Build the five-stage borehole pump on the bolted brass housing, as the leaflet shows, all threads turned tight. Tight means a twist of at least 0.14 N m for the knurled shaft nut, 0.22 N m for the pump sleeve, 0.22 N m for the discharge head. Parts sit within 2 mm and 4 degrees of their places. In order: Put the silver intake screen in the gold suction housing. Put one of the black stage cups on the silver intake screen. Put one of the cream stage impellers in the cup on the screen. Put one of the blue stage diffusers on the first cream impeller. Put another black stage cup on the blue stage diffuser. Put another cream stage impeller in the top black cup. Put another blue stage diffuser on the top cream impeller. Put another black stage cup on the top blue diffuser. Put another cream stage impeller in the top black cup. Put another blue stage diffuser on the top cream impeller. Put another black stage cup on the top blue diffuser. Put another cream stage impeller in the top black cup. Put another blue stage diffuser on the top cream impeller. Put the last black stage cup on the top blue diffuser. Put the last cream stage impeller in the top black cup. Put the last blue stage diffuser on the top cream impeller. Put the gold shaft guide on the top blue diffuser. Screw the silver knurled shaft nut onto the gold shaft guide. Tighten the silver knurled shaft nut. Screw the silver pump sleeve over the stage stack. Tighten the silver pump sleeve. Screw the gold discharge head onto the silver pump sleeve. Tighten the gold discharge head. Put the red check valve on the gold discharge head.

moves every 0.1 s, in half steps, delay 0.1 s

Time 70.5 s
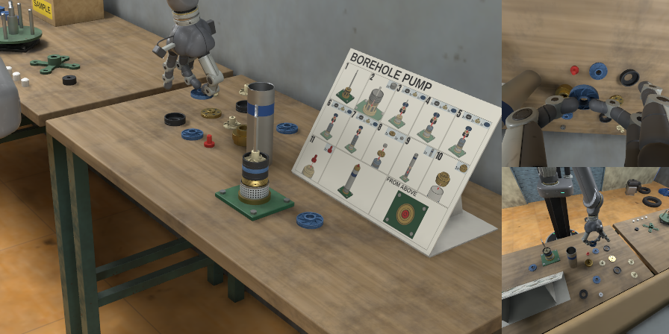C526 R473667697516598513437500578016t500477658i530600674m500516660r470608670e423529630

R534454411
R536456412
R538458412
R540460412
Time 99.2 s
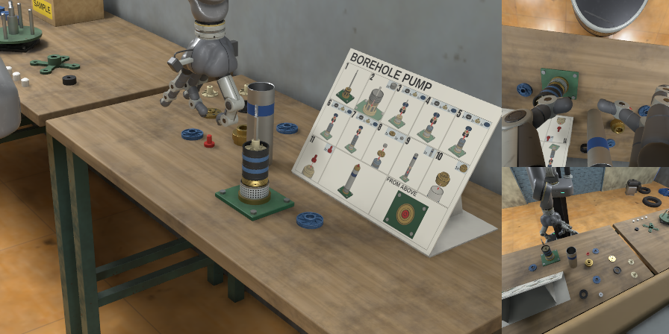C526 R480659637502600501433501574040t500467658i530621660m500530660r470621660e424516601

R462522590500472502500i500502498r500503497
R468528591500474500500t500501500r500505496
R477534594500476500500r500503497
R483538593500476500500r500505496
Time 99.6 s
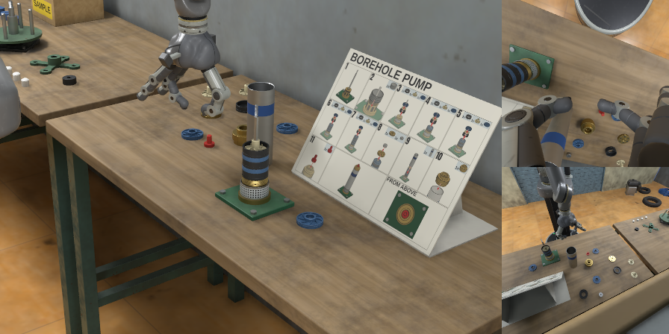C526 R471664657501600501418500558040t500467658i530625657m500530660r470620661e425520611

R488540592502478500500r500505496
R490542592502480500500
R492544590500482500500r500502498
R496546589500484500500
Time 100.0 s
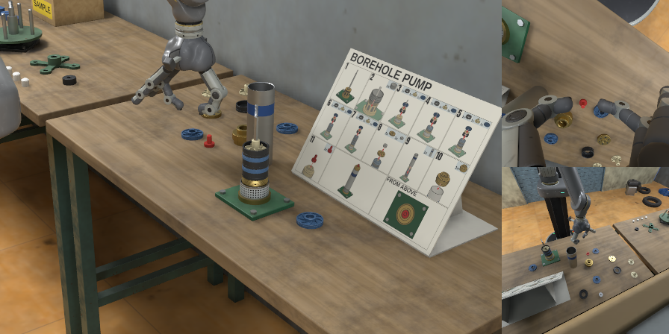C526 R467673678500600500410500543040t500467658i530625657m500530660r470624657e430530623

R498548589502486500500
R498548585502488500500
R498548573500490500500
R498546557500490498500
